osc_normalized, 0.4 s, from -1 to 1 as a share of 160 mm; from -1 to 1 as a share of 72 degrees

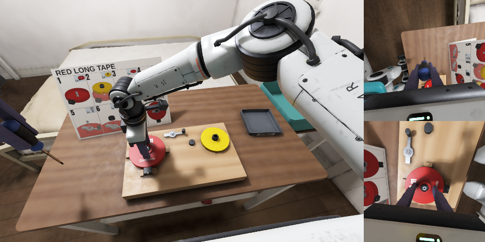R 441 81 860, 0 -1 -100, -100 -2 0, 56. L 396 336 1045, 0 0 -100, 100 5 0, 29. Base. Head -8 50. Camera 146 -11 1348, 64 -9 -77, -14 -99 0

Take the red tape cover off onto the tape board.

[0.002, -0.001, -0.016, 0.000, 0.000, 0.000, 0.13, 0.000, 0.000, 0.000, 0.000, 0.000, 0.000, 0.67, 0.000, 0.000, 0.000, 0.000, 0.000]
